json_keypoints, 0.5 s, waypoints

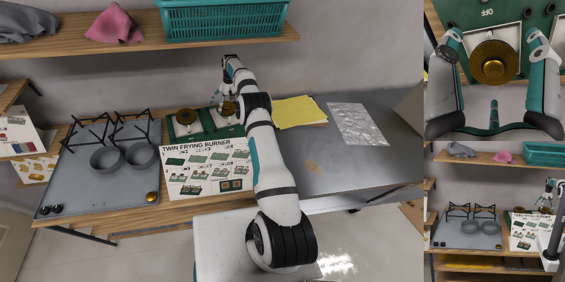R 809 -22 175, 0 1 -100, 81 59 0, 158, tips 0 -90 146, 85 -28 147, 53 72 147, -53 72 147, -86 -28 147. Base. Camera 18 177 896, 59 -8 -81, -14 -99 0
{"arm": {"points": [809.2, -22.5, 294.5, 737.0, -74.2, 174.3, 881.2, 30.4, 174.7], "thumb": [0.0, -90.0, 146.4], "index": [85.5, -27.8, 146.6], "middle": [52.7, 72.1, 146.6], "ring": [-52.7, 72.3, 146.7], "little": [-85.7, -28.0, 146.8]}, "base": [0.0, 0.0, 0.000]}

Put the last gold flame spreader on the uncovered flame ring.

{"arm": {"points": [763.2, 37.5, 311.0, 703.8, -6.5, 190.8, 822.7, 82.5, 191.2], "thumb": [0.0, -72.7, 146.5], "index": [67.2, -21.8, 146.9], "middle": [41.2, 56.1, 146.8], "ring": [-41.8, 56.7, 146.9], "little": [-67.1, -22.1, 147.1]}, "base": [0.0, 0.2, 0.000]}
